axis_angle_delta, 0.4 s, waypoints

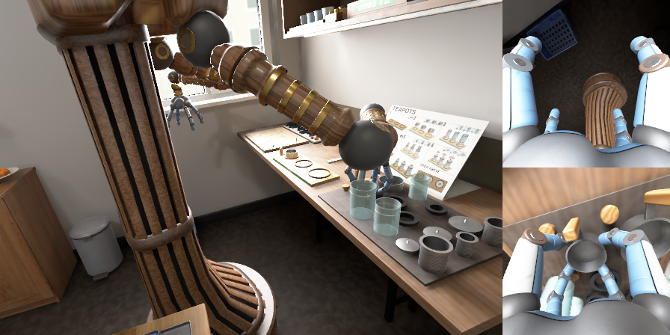R 622 -330 39, 0 0 -100, 27 -96 0, 72, tips 0 -46 179, 46 -1 179, 0 46 179, -46 -1 179. L 267 687 209, 0 0 -100, 100 7 0, 195, tips 0 110 179, 110 0 179, 0 -110 179, -110 0 179. Base. Camera -200 -908 570, 45 80 -39, 84 -52 -12

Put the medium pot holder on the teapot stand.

right position: 0.1 0.8 1.2; rotation: 0.08 -0.39 0.92 1.1; gripper: 5.6; thumb: 0.0 1.5 -0.6; index: -2.5 0.1 -1.0; middle: 0.0 -2.2 -0.8; ring: 2.3 0.1 -0.9
left position: 0.0 0.0 0.0
base: 0.0 0.0 0.0
